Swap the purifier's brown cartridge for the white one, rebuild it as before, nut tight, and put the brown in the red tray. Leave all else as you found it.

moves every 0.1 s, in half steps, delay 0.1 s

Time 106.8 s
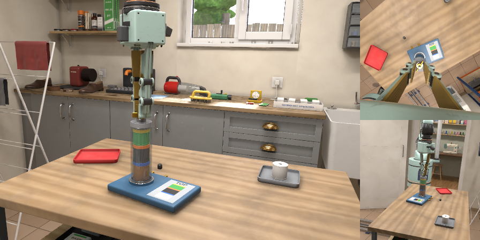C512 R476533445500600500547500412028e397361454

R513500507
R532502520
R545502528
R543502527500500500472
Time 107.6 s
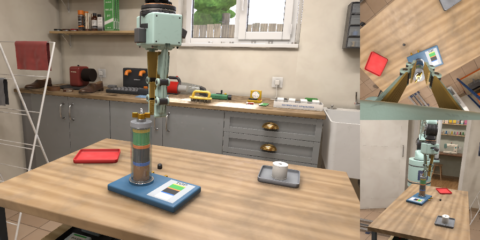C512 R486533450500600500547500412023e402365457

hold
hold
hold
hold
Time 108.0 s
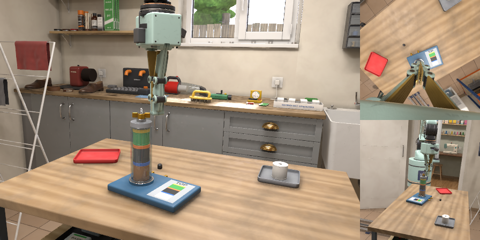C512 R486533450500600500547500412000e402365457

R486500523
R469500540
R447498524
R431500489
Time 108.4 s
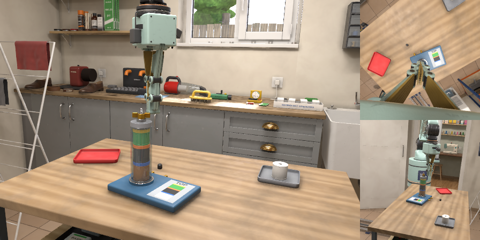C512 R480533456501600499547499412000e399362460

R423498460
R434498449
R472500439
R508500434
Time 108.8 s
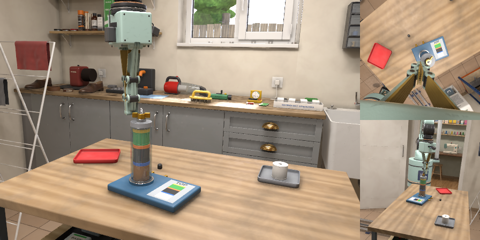C512 R467533446502600500547499412000e391357454

R533500442
R546500458
R562502491
R570502524
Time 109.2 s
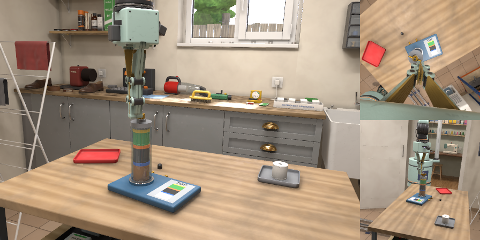C512 R476533437500600501547501412000e397362449

R557500545
R530500553
R495498561
R470500563
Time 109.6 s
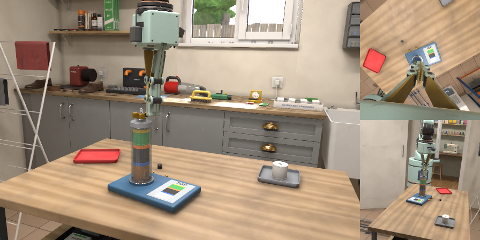C512 R484533446499600500547500412000e402365454

R451500541
R441498506
R434498475
R438498460
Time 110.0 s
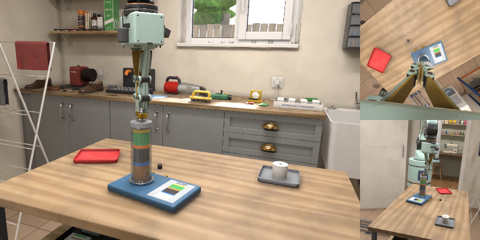C512 R471533451501600499547499412000e394359457

R470498445
R508500436
R533502442
R546500458
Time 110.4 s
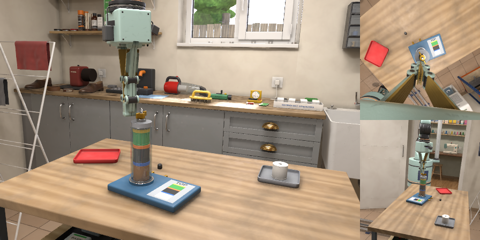C512 R470533439501600501547500412000e393359450

R562500493
R570500524
R557500545
R530500553
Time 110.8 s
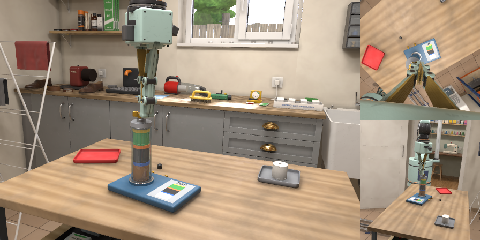C512 R483533442499600500547501412000e401365452

R495500561
R470500565
R449500541
R439498505
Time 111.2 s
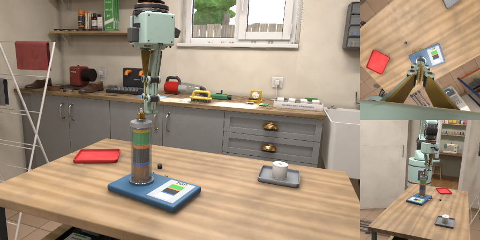C512 R480533453500600499547499412000e400363457

R434498475
R438498460
R470498445
R508500436
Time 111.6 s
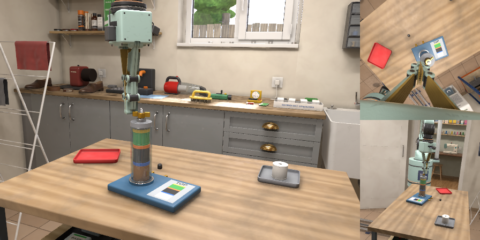C512 R467532446502600500547499412000e391357454

R535502443
R546500458
R562500491
R570500524
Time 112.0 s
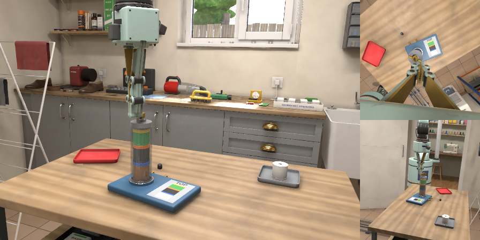C512 R476532437500600501547501412000e397362449

R557502545
R530502553
R495498563
R470498565
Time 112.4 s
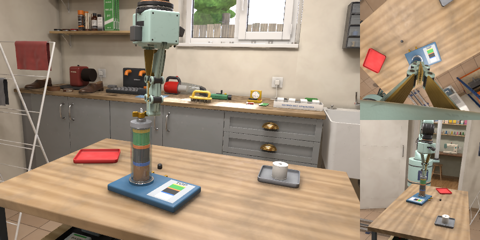C512 R483532448499600500547500412000e401364455

R451498541
R439498505
R434500475
R440500460
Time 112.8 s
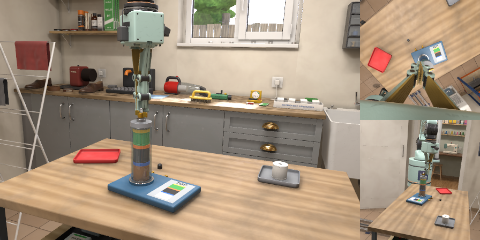C512 R471532451501600499547499412000e393358457

R470500445
R508500436
R533500442
R546500458
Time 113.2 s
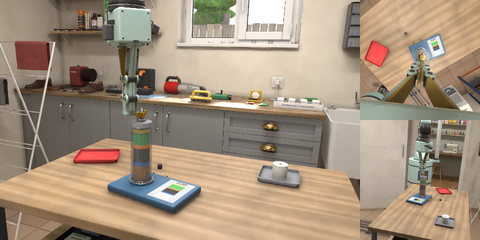C512 R470532439501600501547501412000e393359450

R562500493
R572500524
R557500545
R528500552
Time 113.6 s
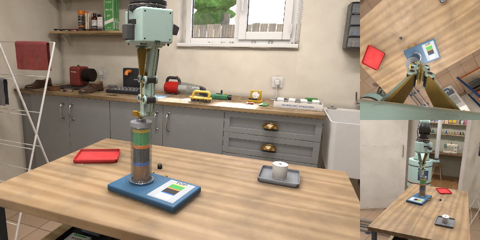C512 R482532441499600501547501412000e399363450

R495500561
R470500565
R449500541
R439498505
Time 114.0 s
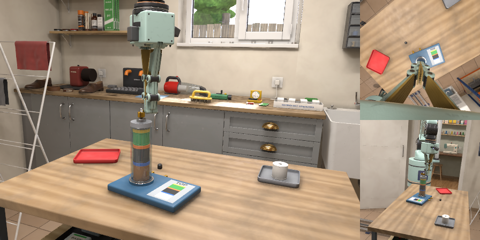C512 R478532453500600499547499412000e397361459

R434498475
R436498459
R453498447
R477500445501500502538
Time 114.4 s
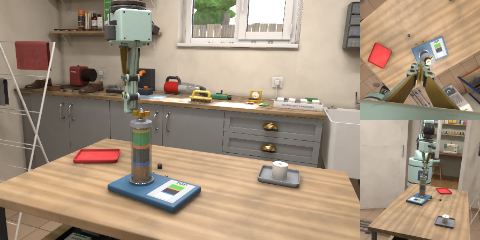C512 R467532447501600500547499412000e391357456

R492502465
hold
R500500500
hold
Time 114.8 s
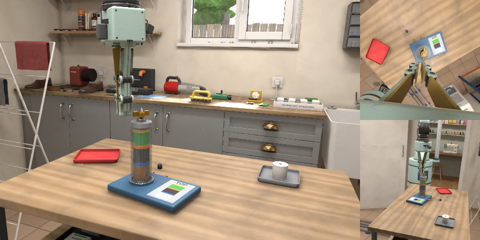C512 R465532441501600501547500412022e390356451

hold
hold
hold
R504500501500504500500
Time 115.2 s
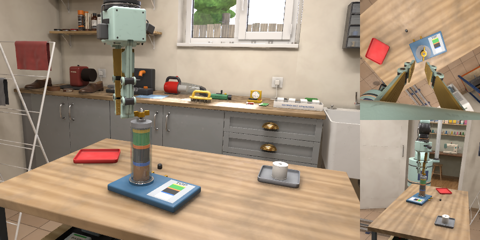C512 R465532441500600500547500412038e390357452

R522500510500520500500
R543498517500536502500
R551498519500540502500
R543500517500536500462
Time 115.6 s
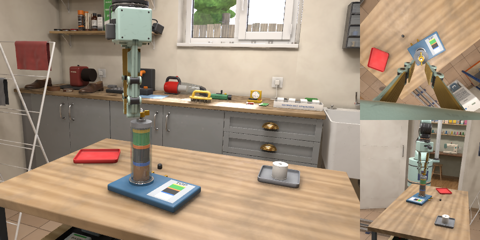C512 R471532443499600500531500405038e392358453

R526500511500522498500
R512500503
R502500499500502498500
R500500502
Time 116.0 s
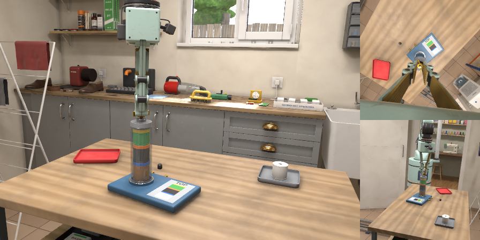C512 R476532445499600500517500402018e396361454

hold
hold
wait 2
R500498502
R500494502
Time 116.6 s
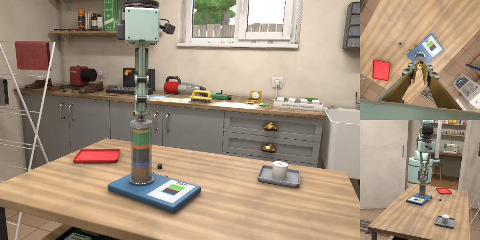C512 R476532445500600500517500401018e396360454

hold
hold
hold
R500480500
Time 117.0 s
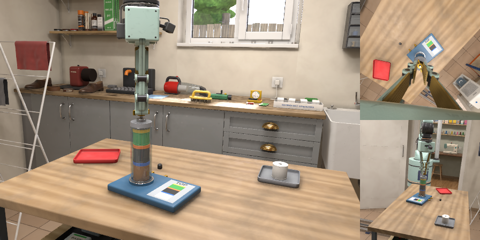C512 R476531445500600500517500401018e395360454

R500460502
R503452505
R510466509500498500500
R526498519500496500500
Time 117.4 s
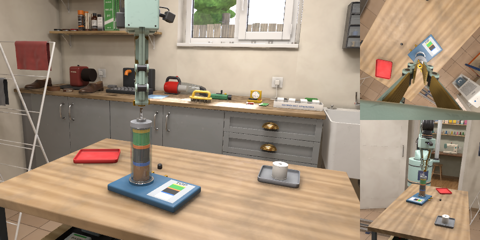C512 R476524446500600500517500401018e392357454

R539528532500494500500
R555560545500492500500
R560576550500490500500
R560584548500488498500
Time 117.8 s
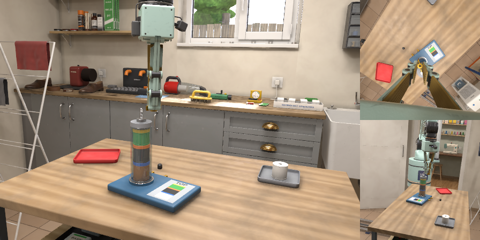C512 R485531453498600500522500402018e399363458

R557588545501486496500
R553590544501486494500
R550594541501486494500
R544598538501486494500
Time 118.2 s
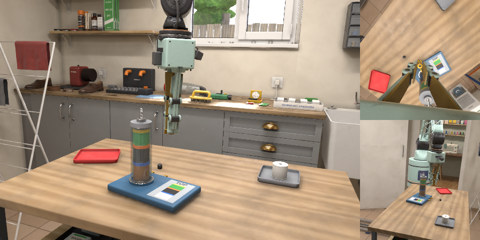C512 R498552464498600499532500405018e419381464

R541600533501488496500
R534602527501488496500
R528598521501490496500
R516580512501492494500
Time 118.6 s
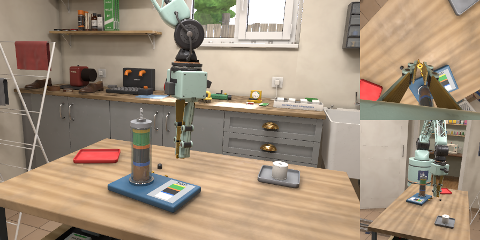C512 R505571469498600499540500408018e430394468

R507558506
R500536500
R500524500
R498512500
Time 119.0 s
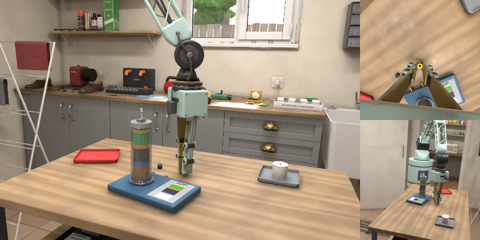C512 R506583470500600500542500409018e436403469

R500504500
hold
hold
R500500500500500500515
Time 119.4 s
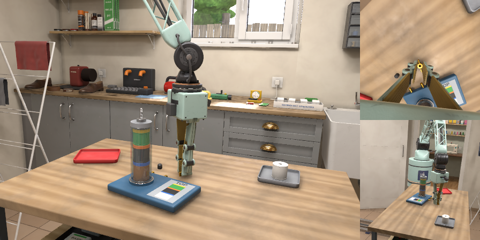C512 R506584470500600500542500409018e437404469

hold
hold
hold
hold
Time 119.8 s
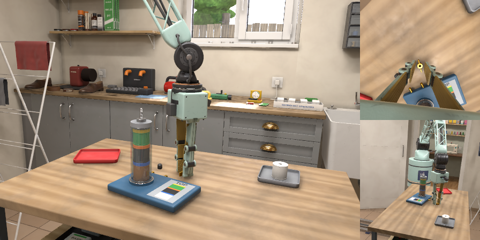C512 R506584470500600500542500409033e437404469

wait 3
R493484494500500500540
R484464488500500500540
R467440473500500500540
R454430462500500500540
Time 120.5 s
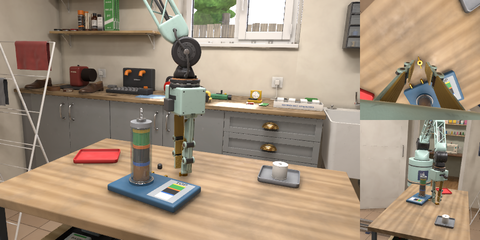C512 R503577468501600500542500409053e432397467

R440426450501500502535
R435426447
R435430447
R435430447
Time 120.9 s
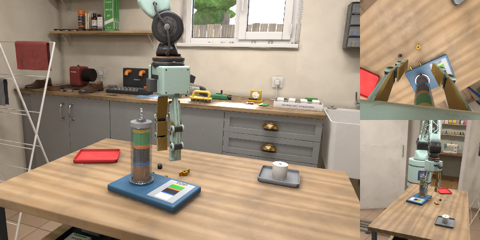C512 R490561457501600501542500409088e419381459

R439434448
R444440451
R457454465
R473470477
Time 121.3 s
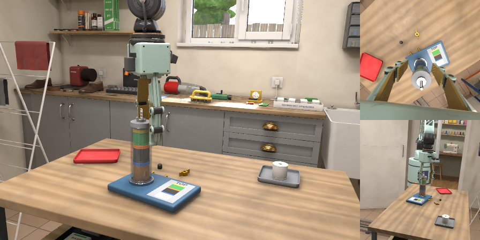C512 R478548447502600501542500409088e407369454

R484482488
R488486491497500503465
R493492494
hold
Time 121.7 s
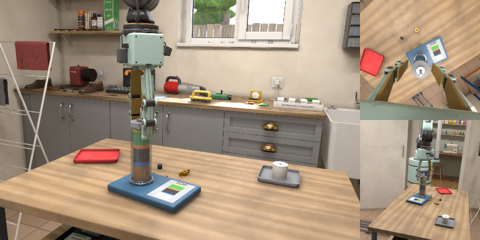C512 R476545445501600500542500409087e404367453

R500500498
hold
hold
hold
R500498500500500500494
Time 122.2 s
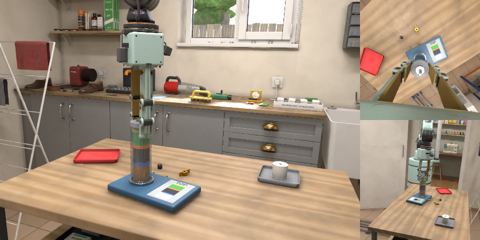C512 R476545445500600500542500409057e404367453

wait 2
R500500500
R500498500
R500486500
R500470500
R500448500
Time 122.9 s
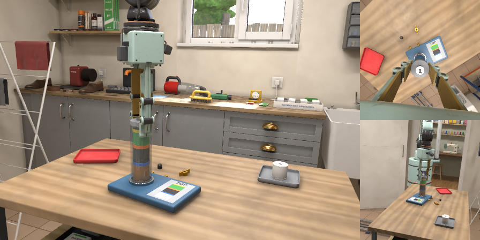C512 R476544445500600500542500409057e404367453

R500430500
R500414500
R500404500
R500400500
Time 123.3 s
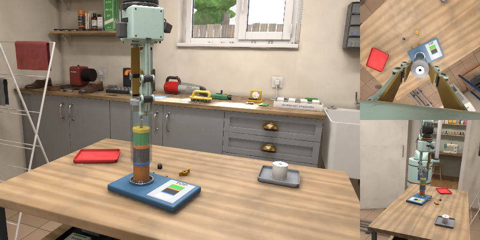C512 R476528445500600500542500409057e395360454

R500398500
R500398500
R500400500
R500412500
